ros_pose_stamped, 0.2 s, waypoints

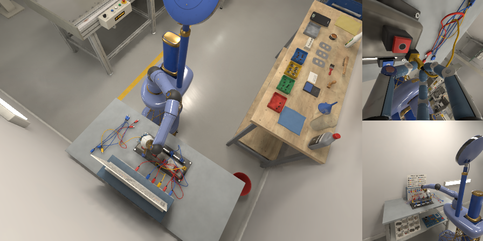R 484 187 131, -13 -65 -75, -11 -74 66, 10, tips 0 -21 147, 11 5 146, -5 4 144. Base. Camera 665 532 1315, -35 -15 -92, -54 84 7
pose: {position: {x: 0.4839, y: 0.1875, z: 0.1311}, orientation: {x: 0.932, y: -0.073, z: -0.042, w: 0.352}}
gripper: {position: 0.0100}
thumb: {thumb_x: 0.0000, thumb_y: -0.0209, thumb_z: 0.1466}
index: {index_x: 0.0107, index_y: 0.0050, index_z: 0.1463}
middle: {middle_x: -0.0047, middle_y: 0.0042, middle_z: 0.1436}
base: {forward: 0.0000, left: 0.0000, turn_left: 0.000}

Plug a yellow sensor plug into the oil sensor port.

pose: {position: {x: 0.4840, y: 0.1895, z: 0.1233}, orientation: {x: 0.933, y: -0.072, z: -0.044, w: 0.351}}
gripper: {position: 0.0000}
thumb: {thumb_x: 0.0000, thumb_y: -0.0208, thumb_z: 0.1466}
index: {index_x: -0.0035, index_y: -0.0007, index_z: 0.1392}
middle: {middle_x: 0.0109, middle_y: 0.0017, middle_z: 0.1344}
base: {forward: 0.0000, left: -0.0001, turn_left: 0.000}
